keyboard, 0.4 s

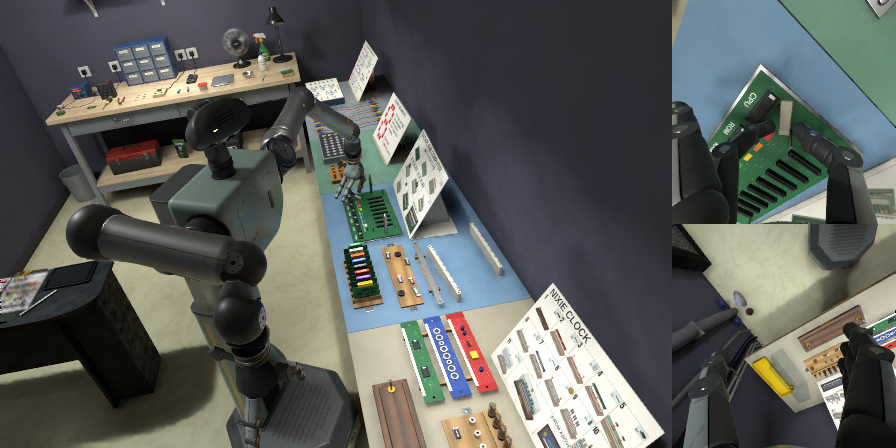R -211 737 473, 0 100 0, 34 0 94, 126, tips 0 -75 145, 23 74 147, 0 74 147, -23 74 147. L -59 1143 1778, -4 100 -4, 72 6 69, 19, tips 0 19 145, 23 -100 131, 0 -17 146, -23 -102 129. Base. Camera 1188, -8 59 80, 99 13 0

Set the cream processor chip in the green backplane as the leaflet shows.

L> a1 f15
